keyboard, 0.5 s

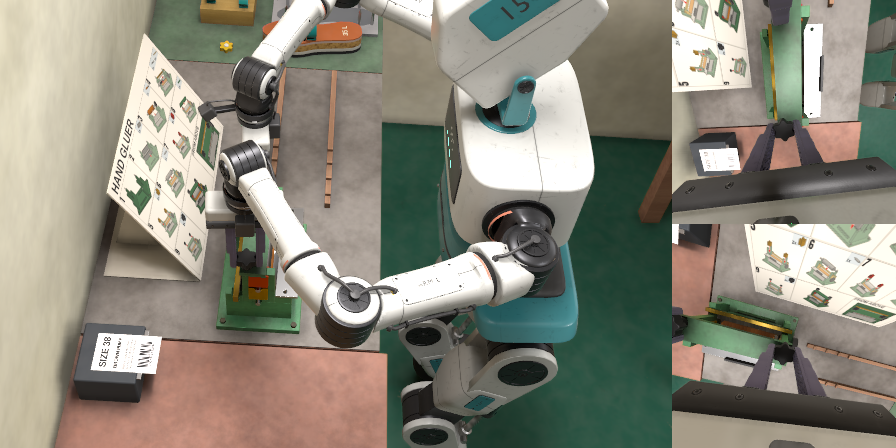R -77 1423 1206, 0 100 0, -9 0 100, 34. L -84 1422 1014, 0 100 0, 100 0 6, 34. Base. Camera 1616, 4 79 61, 100 -5 0

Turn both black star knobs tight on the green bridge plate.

R> w1 e62 x34 L> e61 x10
